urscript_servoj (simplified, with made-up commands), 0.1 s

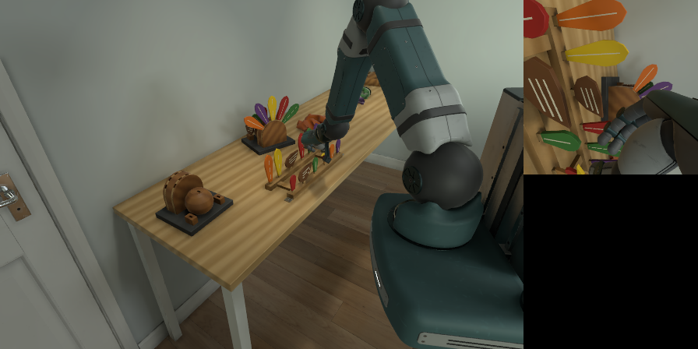R joints 67 40 118 -33 -55, 272 -551 131, -27 -62 -73, 90 -44 4, 20, tips 15 29 125, 24 64 125, 6 64 125. Torso joints 703. Base. Camera 255 488 653, 19 -84 -52, -98 -18 -7
servoj([1.1718, 0.6909, 2.0597, -0.5825, -0.9592])
rq_move(203)
set_thumb([0.015, 0.029, 0.125])
set_index([0.024, 0.064, 0.125])
set_middle([0.006, 0.064, 0.125])
set_torso([0.703])
set_base([0.000, 0.000, 0.0000])

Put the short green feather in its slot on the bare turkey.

servoj([1.1674, 0.7670, 2.0148, -0.6377, -0.9692])
set_thumb([0.015, 0.029, 0.124])
set_index([0.024, 0.063, 0.125])
set_middle([0.006, 0.063, 0.125])
set_base([0.000, 0.000, 0.0006])
